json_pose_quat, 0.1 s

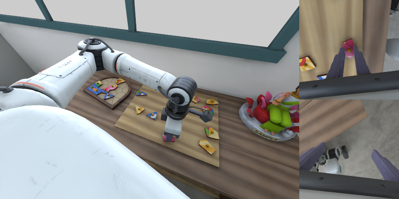R 320 -366 184, 0 0 -100, -42 -91 0, 128. L 357 101 41, 0 0 -100, -95 -33 0, 24. Base. Head 36 47. Camera 135 46 495, 55 40 -73, 58 -81 0
{"right": {"position": [0.320, -0.366, 0.184], "rotation": [0.000, -0.976, 0.217, 0.000], "gripper": 0.128}, "left": {"position": [0.357, 0.101, 0.041], "rotation": [0.000, -0.815, 0.580, 0.001], "gripper": 0.024}, "base": [0.000, 0.000, 0.000], "head": [0.621, 0.821]}

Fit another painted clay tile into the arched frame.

{"left": {"position": [0.357, 0.101, 0.036]}, "head": [0.619, 0.821]}
